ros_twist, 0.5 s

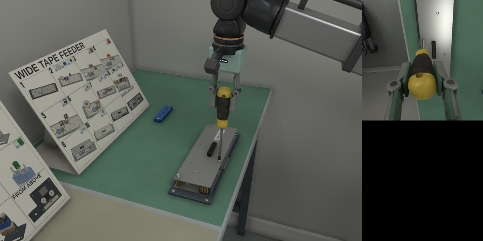R 731 -17 207, 0 0 -100, 100 -6 0, 32. Base. Camera 578 673 561, 30 -81 -50, -94 -35 0

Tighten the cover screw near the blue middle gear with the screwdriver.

twist: {linear: {x: 0.001, y: -0.001, z: 0.002}, angular: {x: 0.01, y: 0.00, z: -2.00}}
gripper: {position: 0.000}
cmd_vel: {linear: {x: 0.000, y: 0.000}, angular: {z: 0.000}}
